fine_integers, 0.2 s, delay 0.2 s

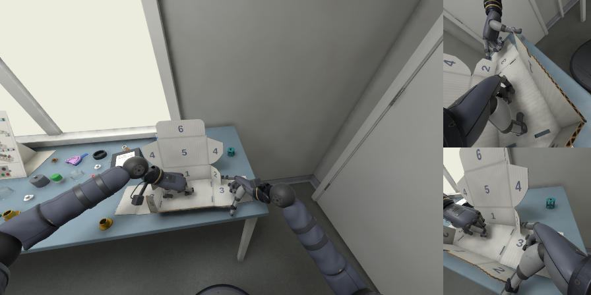R 452 -56 32, -5 74 -67, 100 7 0, 96, tips 11 -31 113, 25 125 114, 6 43 74, -10 40 66, -22 39 60. L 484 131 -1, 9 3 -100, -5 100 2, 30, tips 16 -16 107, 16 -77 106, 6 -43 74, -10 -40 66, -22 -39 60. Base. Camera 129 -9 551, 76 -8 -65, -10 -99 0
45235,-5616,3232,-16596,-17808,-7379,9600,1092,-3113,11337,2458,12533,11418,639,4339,7441,-970,4039,6571,-2159,3932,5951,48439,13142,-144,-768,30515,350,2951,1576,-1555,10691,1625,-7663,10610,625,-4349,7431,-997,-4014,6621,-2164,-3908,5995,0,0,0

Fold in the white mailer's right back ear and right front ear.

49095,-4347,3574,-17839,-18019,-6819,9600,1660,-2797,11554,2221,12824,11139,635,4357,7420,-971,4039,6574,-2140,3942,5953,48314,13272,-2087,-683,30696,426,3022,1578,-1648,10687,1494,-8062,11109,549,-4349,7446,-1034,-4017,6640,-2122,-3917,5980,-1,0,-8
